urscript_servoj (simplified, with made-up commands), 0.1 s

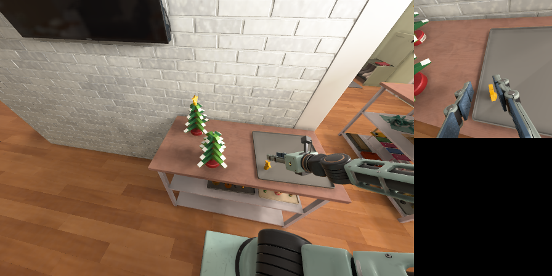R joints 101 42 72 140 7 1 108, 455 -119 150, 66 26 -70, 37 -93 0, 42. Torso joints 308. Base. Camera 0 148 687, 70 11 -71, 15 -99 0
servoj([1.7579, 0.7411, 1.2522, 2.4413, 0.1158, 0.0129, 1.8933])
rq_move(177)
set_torso([0.308])
set_base([0.000, 0.000, 0.0000])

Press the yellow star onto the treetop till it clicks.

servoj([1.7075, 0.8027, 1.1516, 2.4505, 0.0971, -0.0707, 1.8595])
